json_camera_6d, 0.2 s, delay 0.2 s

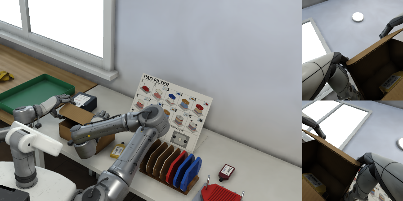R -243 120 1698, 14 13 98, 20 -97 10, 74, tips 11 4 134, 25 94 135, 6 95 135, -11 90 131. L -421 48 1785, 55 30 78, -54 84 6, 72, tips 11 -5 134, 25 -94 136, 6 -92 135, -12 -92 132. Base. Camera 1152, 8 -85 -53
{"right": {"position": [-0.243, 0.120, 1.698], "rotation": [-0.969, -0.185, 0.160, 0.203, -0.974, 0.104], "gripper": 0.074, "thumb": [0.011, 0.004, 0.134], "index": [0.025, 0.094, 0.135], "middle": [0.006, 0.095, 0.135], "ring": [-0.011, 0.090, 0.131]}, "left": {"position": [-0.421, 0.048, 1.785], "rotation": [0.636, 0.451, -0.626, -0.541, 0.839, 0.055], "gripper": 0.072, "thumb": [0.011, -0.005, 0.134], "index": [0.025, -0.094, 0.136], "middle": [0.006, -0.092, 0.135], "ring": [-0.012, -0.092, 0.132]}, "base": [0.000, 0.000, 0.000]}

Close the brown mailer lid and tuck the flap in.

{"right": {"position": [-0.239, 0.122, 1.697], "rotation": [-0.967, -0.189, 0.170, 0.207, -0.973, 0.101], "gripper": 0.069, "thumb": [0.011, 0.007, 0.134], "index": [0.025, 0.091, 0.135], "middle": [0.006, 0.093, 0.135], "ring": [-0.011, 0.088, 0.131]}, "left": {"position": [-0.421, 0.050, 1.788], "rotation": [0.640, 0.448, -0.624, -0.533, 0.844, 0.059], "gripper": 0.069, "thumb": [0.011, -0.006, 0.134], "index": [0.025, -0.093, 0.136], "middle": [0.006, -0.091, 0.135], "ring": [-0.012, -0.087, 0.132]}, "base": [0.000, 0.000, 0.000]}
